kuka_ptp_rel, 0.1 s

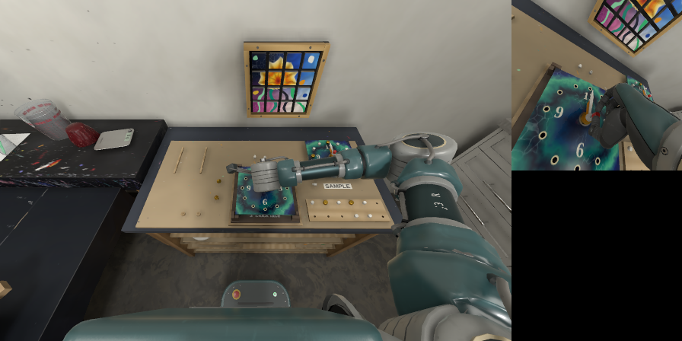R joints 79 33 -106 119 35 -88 111, 474 -40 899, 0 0 -100, 96 -27 0, 2, tips 18 34 106, 18 58 108, 7 45 63, -10 42 56, -22 42 51. Torso joints 743. Base. Head 0 54. Camera 127 -3 1455, 59 0 -81, 0 -100 0

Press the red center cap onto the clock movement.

GRIP(0.6)
